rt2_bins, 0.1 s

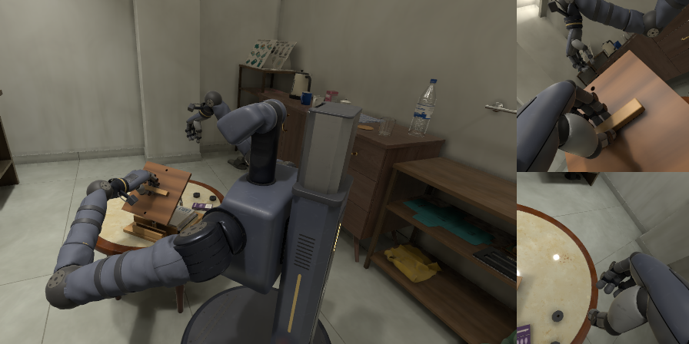R 572 -376 783, -1 0 -100, 98 -20 -1, 31, tips 15 24 125, 21 70 125, 4 70 125, -13 70 122, -28 73 109. L 528 -74 665, 7 -66 -75, 2 75 -66, 12, tips 17 -34 124, 22 -62 125, 4 -61 126, -12 -60 121, -28 -59 109. Base. Camera -225 621 1199, 38 -83 -41, -89 -45 9

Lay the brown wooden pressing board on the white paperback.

0 128 128 128 128 128 128 173 128 128 128 128 128 128 128 128 128 128 128 128 128 128 128 129 123 124 143 128 128 255 128 128 128 128 128 128 128 128 128 128 128 128 128 128 128 128 128 128
